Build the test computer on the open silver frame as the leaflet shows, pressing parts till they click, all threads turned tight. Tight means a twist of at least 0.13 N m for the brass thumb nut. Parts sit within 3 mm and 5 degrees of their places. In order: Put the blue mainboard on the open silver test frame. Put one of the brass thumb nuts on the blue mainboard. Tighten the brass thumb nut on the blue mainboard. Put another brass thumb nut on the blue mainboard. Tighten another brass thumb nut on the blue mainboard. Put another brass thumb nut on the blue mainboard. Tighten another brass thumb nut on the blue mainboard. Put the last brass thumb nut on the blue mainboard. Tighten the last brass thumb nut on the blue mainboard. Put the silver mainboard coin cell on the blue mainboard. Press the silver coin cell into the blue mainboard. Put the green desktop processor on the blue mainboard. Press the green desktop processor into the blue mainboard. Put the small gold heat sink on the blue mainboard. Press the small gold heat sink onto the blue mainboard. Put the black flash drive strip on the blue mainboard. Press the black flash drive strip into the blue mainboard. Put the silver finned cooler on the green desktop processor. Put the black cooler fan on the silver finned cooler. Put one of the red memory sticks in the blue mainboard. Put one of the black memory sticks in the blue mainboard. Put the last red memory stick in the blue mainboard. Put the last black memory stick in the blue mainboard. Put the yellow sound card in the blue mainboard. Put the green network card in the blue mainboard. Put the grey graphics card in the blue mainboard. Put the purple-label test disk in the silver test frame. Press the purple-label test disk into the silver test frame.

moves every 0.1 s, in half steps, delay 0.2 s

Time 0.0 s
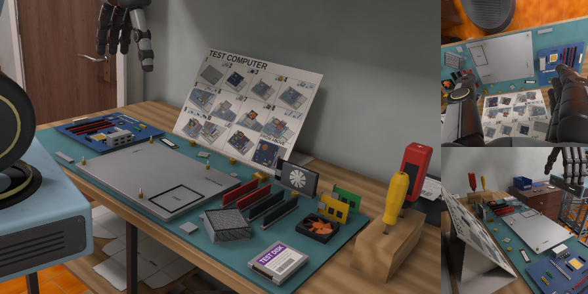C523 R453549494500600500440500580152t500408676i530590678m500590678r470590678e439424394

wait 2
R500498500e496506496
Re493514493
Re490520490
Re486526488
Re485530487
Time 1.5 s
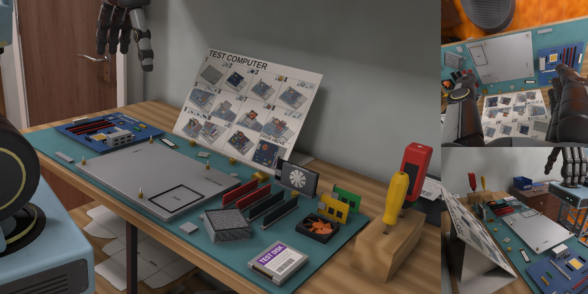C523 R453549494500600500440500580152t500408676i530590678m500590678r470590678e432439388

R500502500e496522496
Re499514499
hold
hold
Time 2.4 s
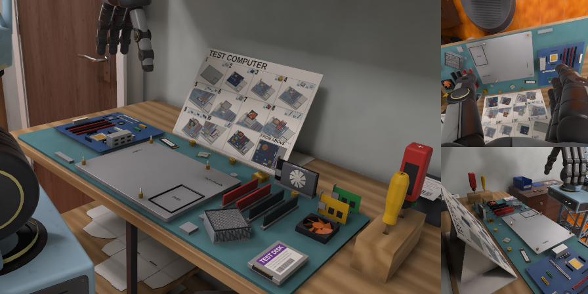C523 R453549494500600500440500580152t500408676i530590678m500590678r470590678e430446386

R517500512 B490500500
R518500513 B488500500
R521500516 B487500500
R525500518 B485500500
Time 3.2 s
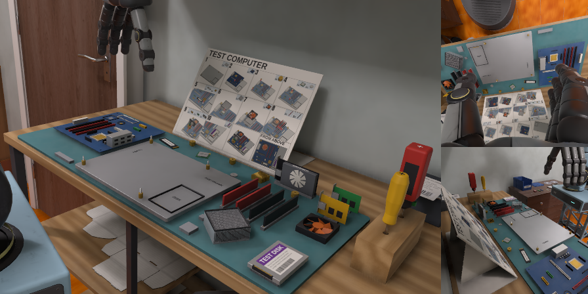C523 R453549494500600499440500580152t500408676i530590678m500590678r470590678e430447386

R517500515 B487500500
R519500512 B489500500
R517500512 B491500500
R510500507 B493500500
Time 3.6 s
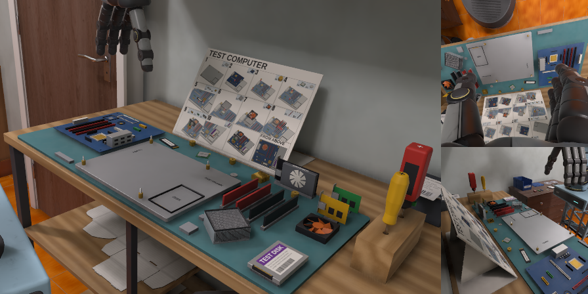C523 R452549494500600499440500580152t500408676i530590678m500590678r470590678e429448386

R507500504 B495500500
hold
hold
hold
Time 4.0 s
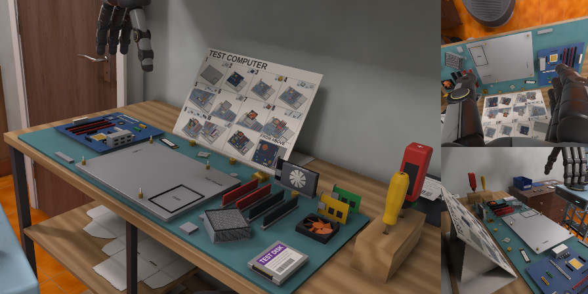C523 R453549494500600499440500580152t500408676i530590678m500590678r470590678e428449386

R494512506t500503500i500497500m500497500r500497500
R487528512t500507500i500493500m500493500r500493500
R480554525t500510500i500491500m500491500r500491500
R469576535t500510500i500490500m500490500r500490500
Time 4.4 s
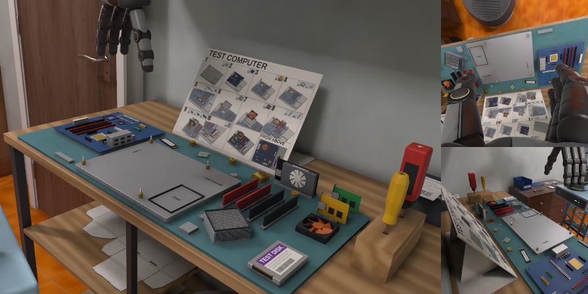C523 R452550494500600500440500580152t500408676i530589678m500589678r470589678e429449386

R461594543500504500500t500509499i500490499m500490499r500490499
R458600548500510500500t500508499i500489499m500489499r500489499
R461598548503520500500t500507500i500490500m500490500r500490500
R466590546503532500500t500506500i500490500m500490500r500490500
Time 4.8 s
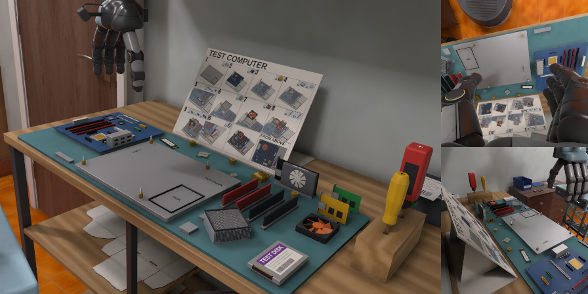C523 R446565501500600499441501581133t500420676i530577679m500577679r470577679e435452396

R471574542503548500500t500507500i500489500m500489500r500489500
R478562538503560500500t500508500i500488500m500488500r500488500
R484548532503566500500t500508499i500488500m500488500r500488500
R492536527503568500500t500509499i500489500m500489500r500489500
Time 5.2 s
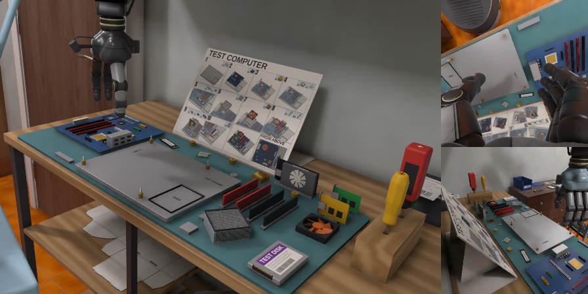C523 R439585511500600498462501592113t500428676i530564678m500564678r470564678e441459411

R497524523503568500500t500509500i500489500m500489500r500489500
R500518517501568501500t500510500i500489500m500488500r500488500
R501514516500568500500t500510500i500488500m500488500r500488500
R502512517501570499500t500511500i500489500m500489500r500489500
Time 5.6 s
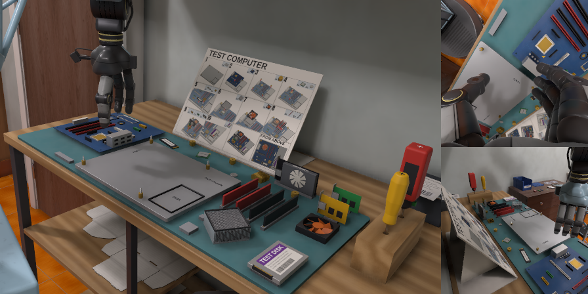C523 R436593518500600499512501599090t500437676i530550678m500550678r470550678e438462420

R502512517501568499500t500510500i500495500m500495500r500495500
R502510514500568500500t500511500i500496500m500496500r500496500
R502512514500568500500t500511500
R501512516501568499500t500503500i500499500m500499500r500499500
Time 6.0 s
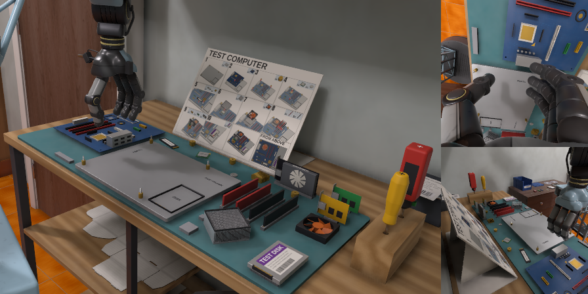C523 R437596521500600500560500580066t500448676i530538678m500538678r470538678e435464424

R501510516501568499500t500507499i500495499m500495499r500495499
R501510516500568500500t500501500i500499500m500499500r500499500
R501512516501568501500t500505500
R502514514500568500500t500503500i500499500m500499500r500499500
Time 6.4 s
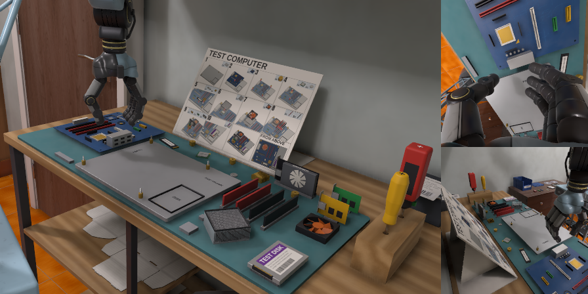C523 R437599525500600500592500540056t500456676i530536678m500536678r470536678e430465428

R502512514501568499500t500512498i500494499m500495499r500495499
R502512517501568499500t500502500i500501500m500501500r500501500
R502510514500566500500
R501510513500560500500t500497501
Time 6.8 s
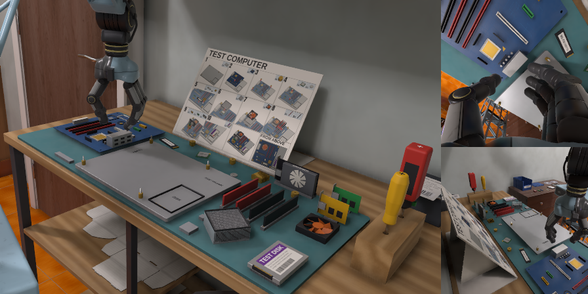C523 R437601528500600500599500489048t500462675i530533678m500533678r470533678e426467433

R503508511500550500500
R501506510500540500500
R501504507500526500500
R500504503500516500500
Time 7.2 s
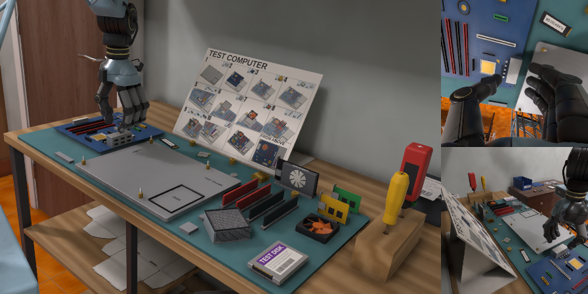C523 R438604531500600500585500447049t500462676i530535678m500535678r470535678e422470437

hold
R500500500501502499500
hold
hold
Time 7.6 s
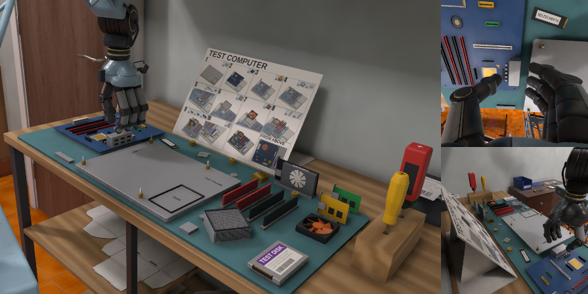C523 R438604532500600500576500435050t500462676i530536678m500535678r470535678e420470438

R500512497
R499524496499500501500
R497534497
R500538500
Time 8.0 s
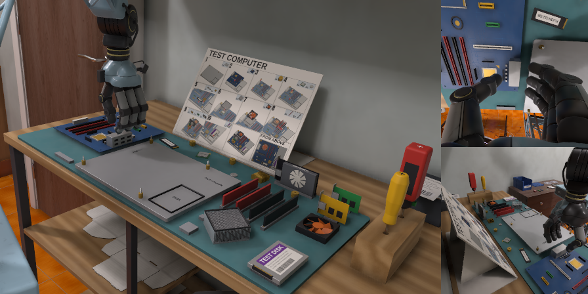C523 R438605532500600500576500435050t500462676i530536678m500535678r470535678e420470438

R500532500e508512514
R500522500e508508509
hold
R499502499
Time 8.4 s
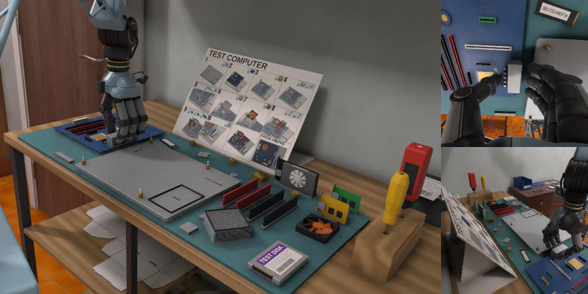C523 R438613532500600499576500435050t500462676i530536678m500535678r470535678e421473441

hold
hold
Rt500502500i500499500m500499500r500499500
Rt500505500i500495500m500495500r500495500
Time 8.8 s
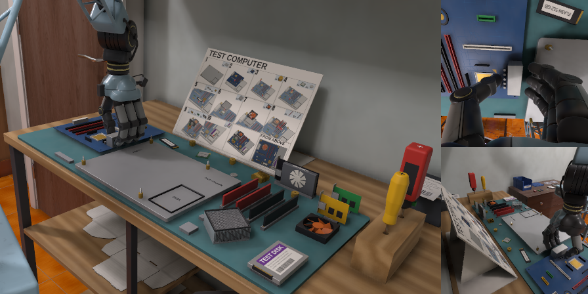C523 R437614532500600500576500435050t500462676i530536678m500535678r470535678e422474442

hold
Rt500505500i500495500m500495500r500495500
Rt500505500i500496500m500496500r500496500
Rt500505500i500496500m500496500r500496500
Rt500505500i500496500m500496500r500496500
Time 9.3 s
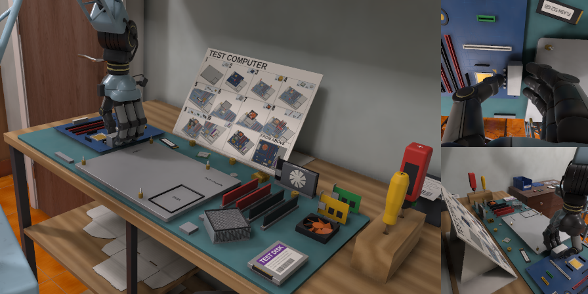C523 R437614532500600500576500435040t500467676i530530678m500530678r470530678e422474442

Rt500505500i500496500m500496500r500496500
Rt500505500i500496500m500496500r500496500
Rt500505500i500496500m500496500r500496500
Rt500505500i500496500m500496500r500496500
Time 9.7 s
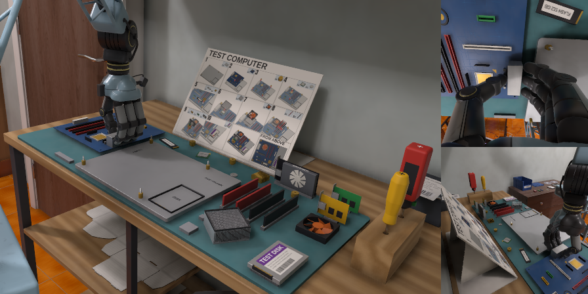C523 R437614532500600500576500435029t500473676i530526678m500526678r470526678e422474442

Rt500499500i500496500m500496500r500499500
Rt500505498i500498499m500498499r500498499
Rt500516493i500493497m500493497r500492497
R500500500t500527488i500488495m500488495r500487495
Rt500529487i500486495m500486495r500486495
hold
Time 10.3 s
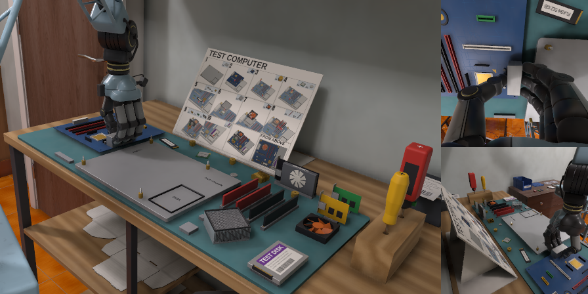C523 R438614532500600500576500435024t500475676i530523678m500523678r470523678e422474442

hold
Rt500527488
hold
R501496499500498500500
hold
R501496499500500500500
hold
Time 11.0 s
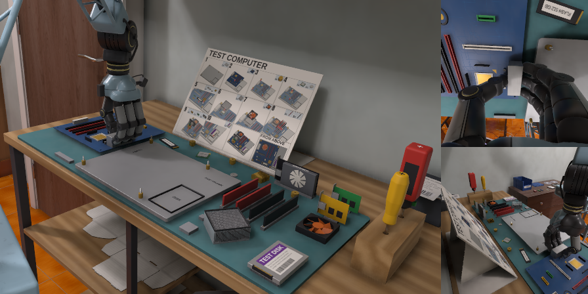C523 R438614532500600499577500436022t500477675i530522677m500522677r470522677e422474442

hold
R500488500501500501500
R500478500503500503500
R501466499504500504500
R501458499506500506500
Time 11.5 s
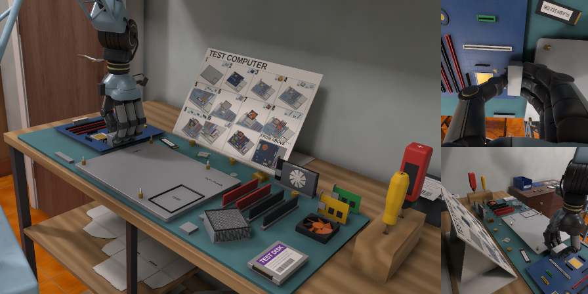C523 R438613532500600500577500436022t500477675i530522677m500522677r470522677e422474442

R501450499506500506500
R501450499507498507500
R501460499507496507500
R503470497506492506500
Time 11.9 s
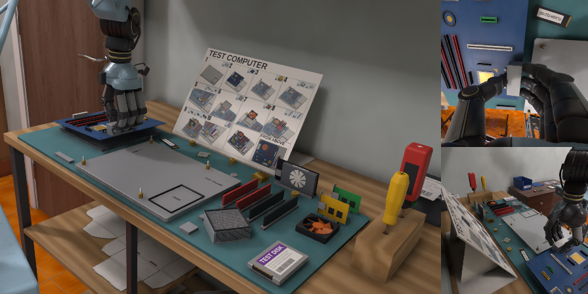C523 R438604532497600502577504436022t500476676i530521677m500521677r470521676e423470437

R501480499503486503500
R503490497503480503500
R506496497503474503500
R507496496503468503500
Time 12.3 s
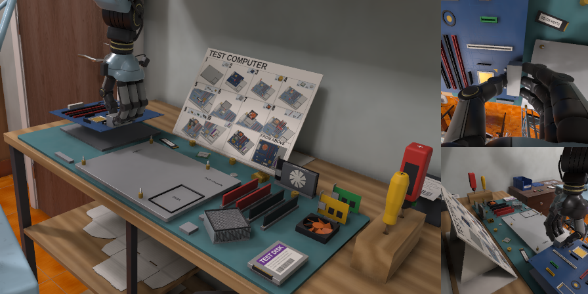C523 R438599531494600503581507442022t500476676i530521677m500521677r470521676e424468433

R504496496504464502500t500529486r500489497
R504498496504464502500
R504498496503464503500
R504498496501464504500
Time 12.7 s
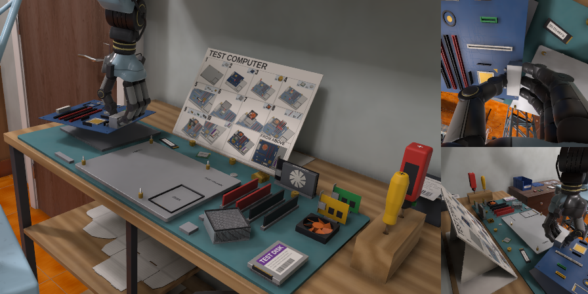C523 R439599531493600503593507464022t500476676i530521677m500521677r470521676e428468433

R506498494503464503500
R506496494503466503500
R506496494501466504500
R504498496500464503500
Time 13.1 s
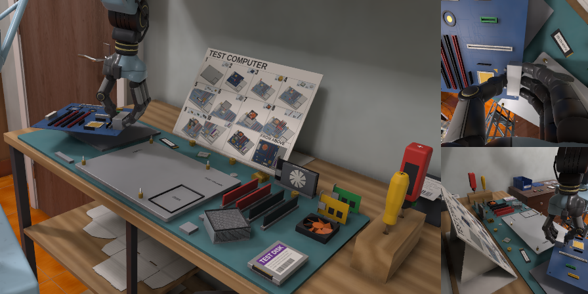C523 R440600530492600501599508490022t500476676i530521677m500521677r470521676e431468433

R504498496501464501500
R504496496503464503500
R506496494501464504500
R507498496500464503500
